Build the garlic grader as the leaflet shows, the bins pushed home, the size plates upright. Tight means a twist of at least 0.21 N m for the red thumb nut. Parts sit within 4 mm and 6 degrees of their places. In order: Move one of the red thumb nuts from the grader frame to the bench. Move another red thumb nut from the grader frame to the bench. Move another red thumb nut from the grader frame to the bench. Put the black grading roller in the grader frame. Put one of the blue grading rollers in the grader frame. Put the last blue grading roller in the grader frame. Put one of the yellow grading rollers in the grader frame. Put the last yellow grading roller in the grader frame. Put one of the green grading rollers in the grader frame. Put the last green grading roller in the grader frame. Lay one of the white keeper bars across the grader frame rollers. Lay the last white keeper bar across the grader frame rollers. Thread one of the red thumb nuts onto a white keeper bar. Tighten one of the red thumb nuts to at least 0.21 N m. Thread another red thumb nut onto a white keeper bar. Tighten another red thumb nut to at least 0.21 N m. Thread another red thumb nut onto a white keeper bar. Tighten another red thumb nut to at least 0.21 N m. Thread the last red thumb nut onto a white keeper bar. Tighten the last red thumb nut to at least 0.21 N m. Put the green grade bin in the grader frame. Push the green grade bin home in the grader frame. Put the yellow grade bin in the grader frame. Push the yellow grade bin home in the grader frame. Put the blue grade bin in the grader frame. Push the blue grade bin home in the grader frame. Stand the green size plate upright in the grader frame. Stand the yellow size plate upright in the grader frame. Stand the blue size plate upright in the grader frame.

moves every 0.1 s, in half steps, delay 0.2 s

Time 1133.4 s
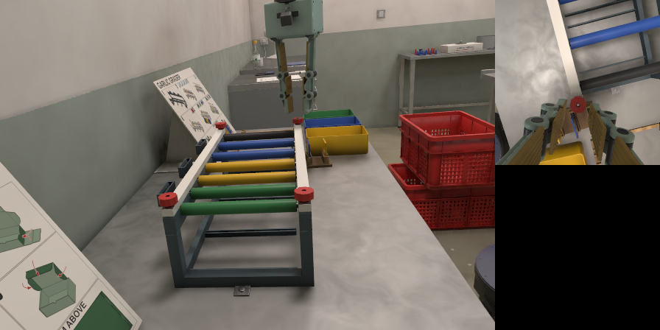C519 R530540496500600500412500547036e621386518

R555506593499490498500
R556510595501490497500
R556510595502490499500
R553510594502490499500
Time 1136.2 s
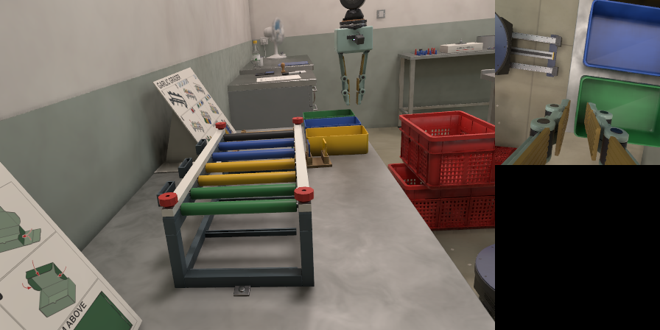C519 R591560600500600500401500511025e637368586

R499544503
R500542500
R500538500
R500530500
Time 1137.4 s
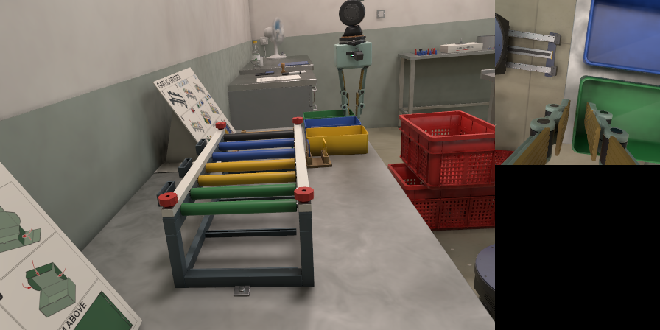C519 R590573601500600500401500511024e629378589

hold
hold
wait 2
R503476501
R504450499
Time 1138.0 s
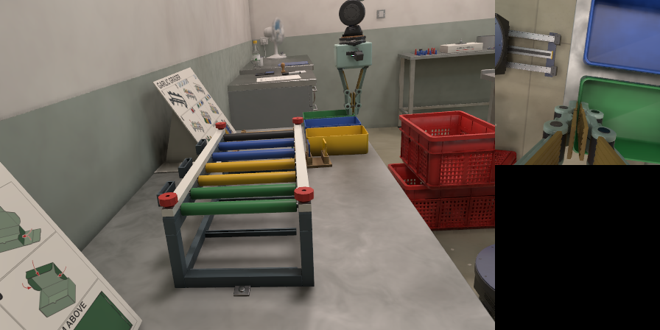C519 R590573601500600500401500511002e629378589

R509418499
R510402493
R508404470
R504422439
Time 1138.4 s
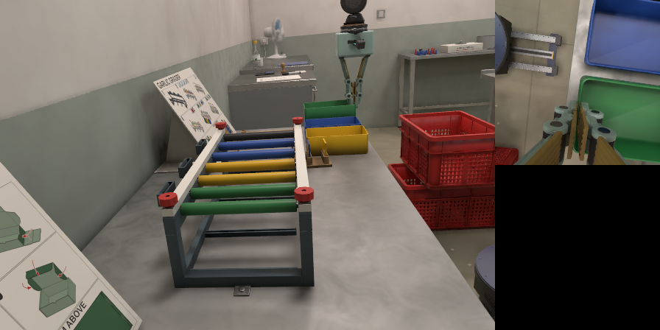C519 R592561600499600500401499511002e635370587

R497450412
R493468395
R490486388
R490492388
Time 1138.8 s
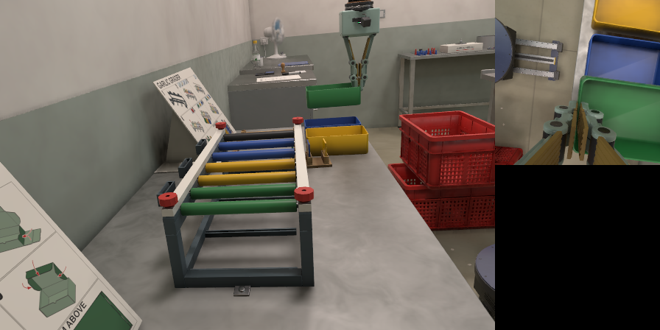C519 R592546586500600501401500511002e645357576

R490496388
R489498386
R489502386
R487506387
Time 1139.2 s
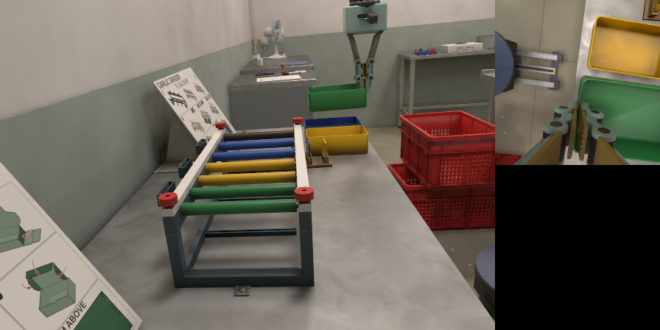C519 R590544563500600502401500511002e645355560

R487508387
R487508387
R489508386
R489508386
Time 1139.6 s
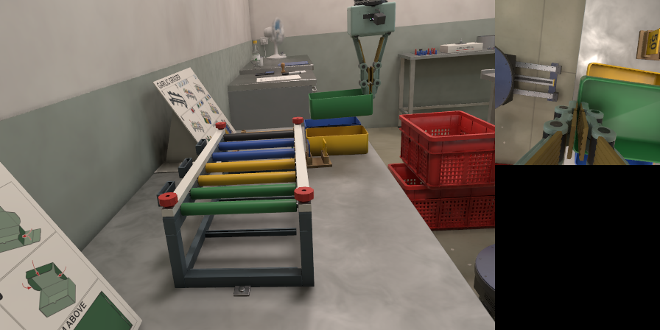C519 R588546539501600502401500511002e643357544

R487510387
R487512387
R487512387
R489512386
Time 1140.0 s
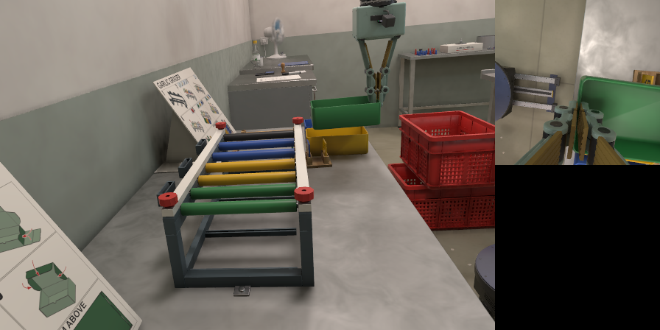C519 R586547515501600502401500511002e642360528

R487514387
R487514387
R487514387
R486516385
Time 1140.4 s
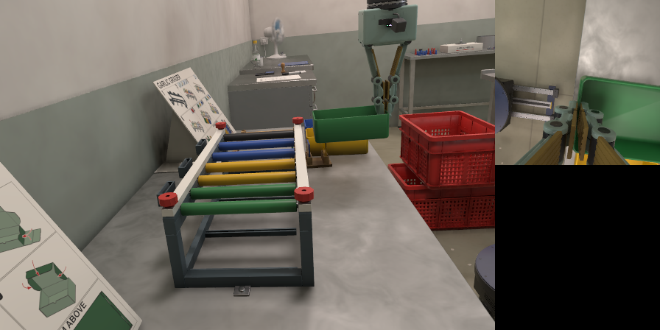C519 R583550491501600502401501511002e641364513

R486516388
R486514388
R486514388
R486516385
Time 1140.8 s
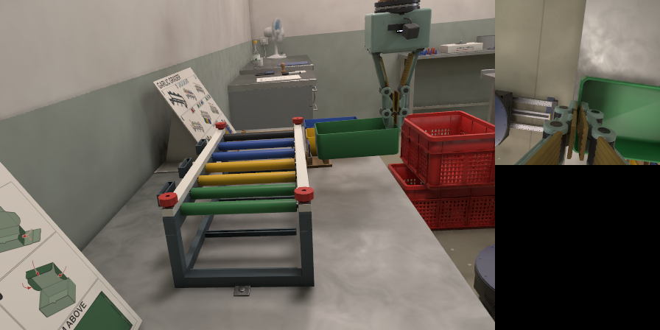C519 R581553468501600502401501511002e641371498

R487518387
R486518388
R483518388
R484518389
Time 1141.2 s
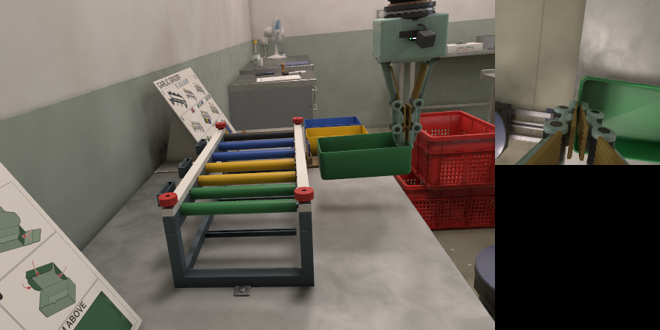C519 R578556444501600502401501511002e641379484

R483520388
R483522388
R484524389
R482526393
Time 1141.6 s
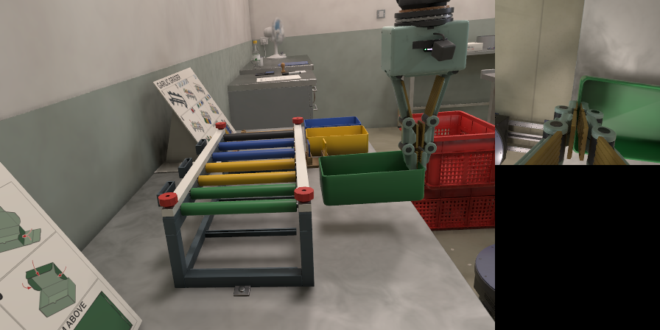C519 R575559420501600502401501511002e641390470

R480528404
R480528419
R482526442
R484524467
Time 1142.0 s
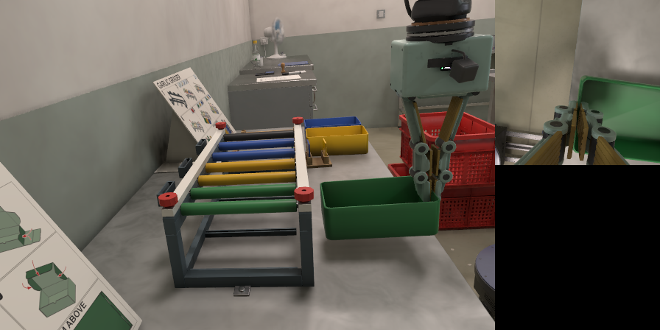C519 R571565399501600502401501511002e640404458

R491516487
hold
hold
hold
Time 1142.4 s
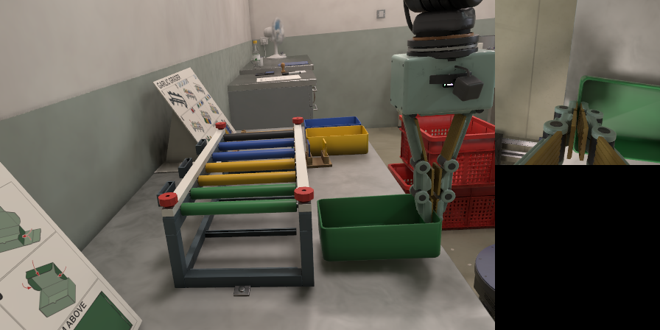C519 R569569393501600500401501511002e639412453

R478500500
R456500504
R430502507
R412502510
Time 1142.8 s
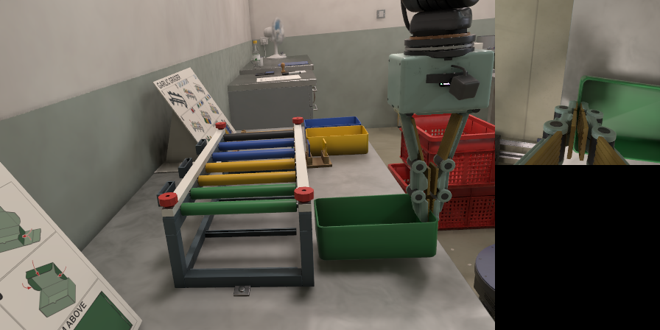C519 R566568393500600500401500511002e639412454

R408504511
R412512507
R422514507
R430514507
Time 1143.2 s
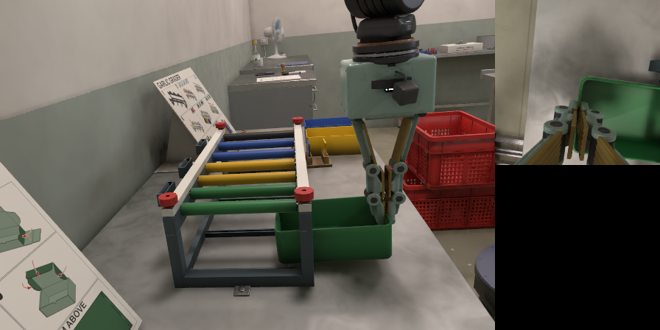C519 R548569395502600500401502511002e630425457

R446510506
R462508505
R481506501
R494504499
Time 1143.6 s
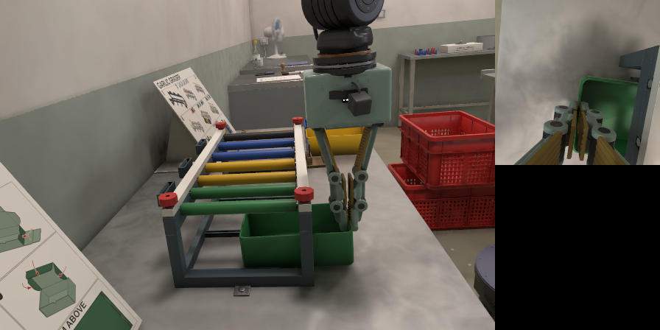C519 R535572396502600500401502511002e623440459

R499504498
hold
R500502500
hold
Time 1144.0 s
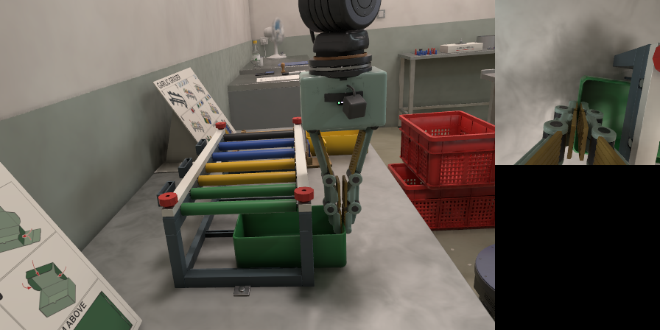C519 R534573396500600500401500511002e622442459

hold
hold
R500500500500500500518
hold
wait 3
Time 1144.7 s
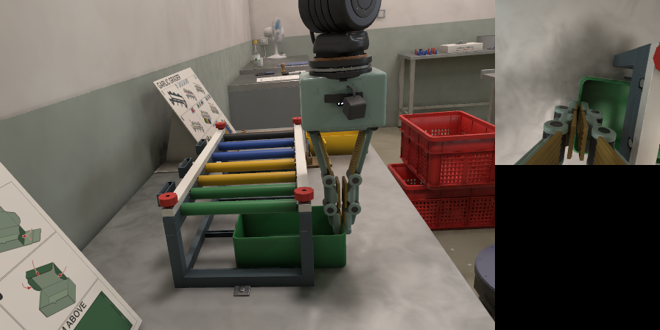C519 R534573396500600500401500511006e622442459

hold
R500490500
R500468500
R509454499500488500500
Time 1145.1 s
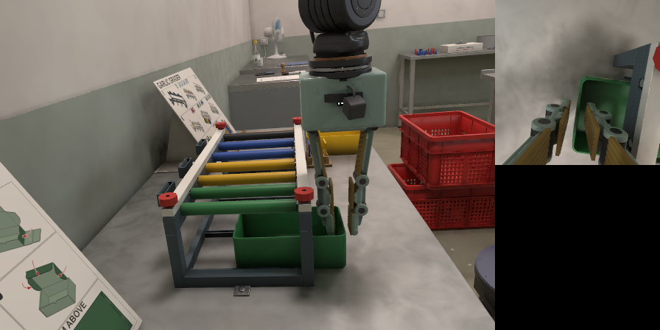C519 R534573396500600500401500511024e622442459

R523458498500468500500
R535474495500450500500
R543488495502440499500
R539500497504438499503
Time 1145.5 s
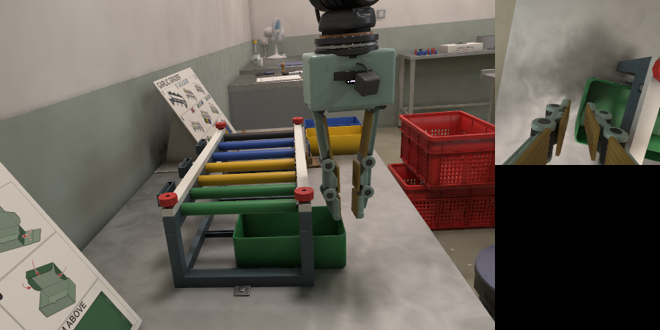C519 R537565396499600499400499495024e624434460

R533510499508438502500
R525516497513438505507
R518524497517438510500
R512528499517440515512
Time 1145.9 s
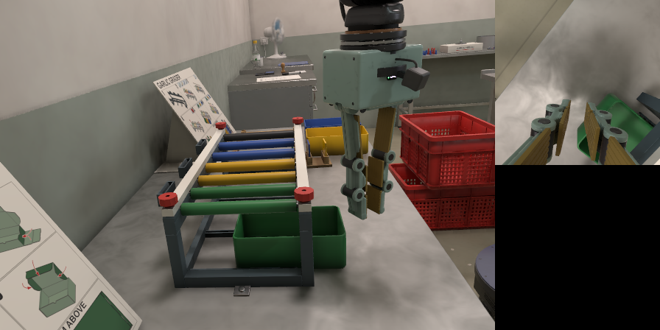C519 R544565395498600503413499451024e629426457

R510528500517440517500
R510528498515440519511
R509528499515440521500
R509526499510442522504
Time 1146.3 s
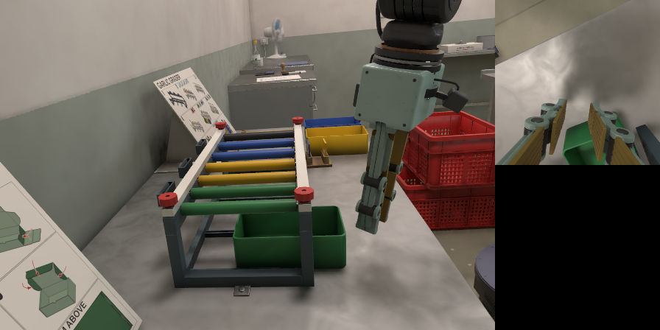C519 R547571395484598510443499418039e635424451

R509524499506446523500
R496524501504456517500
R472520502502474510500
R455516505501490504500
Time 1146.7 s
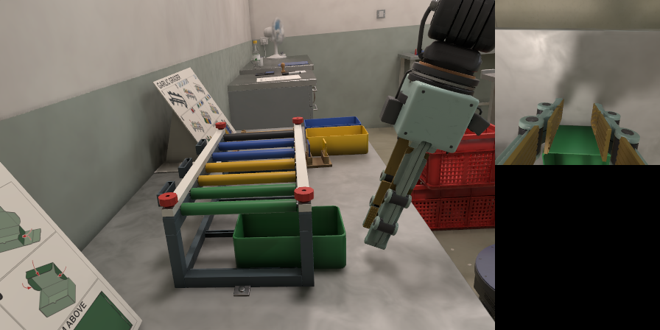C519 R549577395466594506482500402045e641418448

R450510505
R450502505
R441502507
R434502507
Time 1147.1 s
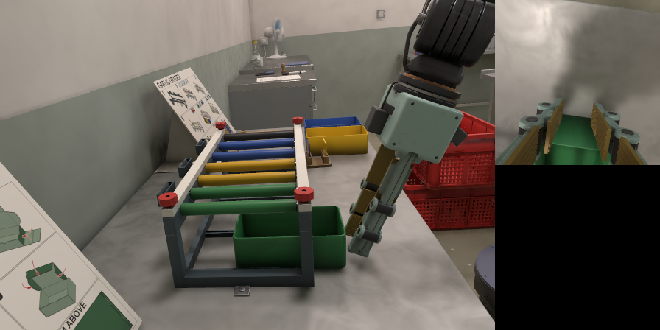C519 R540579396463593504490500401045e638421450

R431500506
R441500507
R455500505
R473500504
